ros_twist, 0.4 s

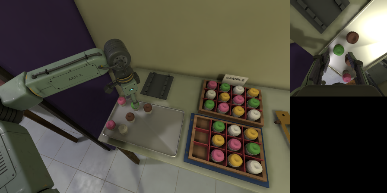R 661 54 82, 0 0 -100, -71 -71 0, 54. Base. Camera 381 -157 584, 50 27 -82, 31 -94 -12

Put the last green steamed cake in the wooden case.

twist: {linear: {x: 0.002, y: -0.002, z: -0.050}, angular: {x: 0.00, y: 0.00, z: 0.00}}
gripper: {position: 0.054}
cmd_vel: {linear: {x: 0.000, y: 0.000}, angular: {z: 0.000}}
